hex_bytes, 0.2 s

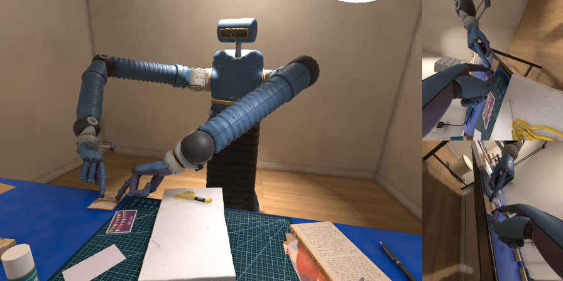R -372 361 600, -5 89 -46, 68 -30 -67, 0, tips 35 90 107, 30 121 141, 5 31 67, -9 29 61. L -187 353 507, -33 89 -32, 92 22 -33, 0, tips 35 -90 107, 30 -119 141, 6 -31 68, -9 -29 61. Camera 1103, 1 29 96, 100 -3 0

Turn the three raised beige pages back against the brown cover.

8067FA806800800800FFF8008008007F97CF8078008008008008008007FA7FD802800800800FFF8008008007FF80880C800800800800800800
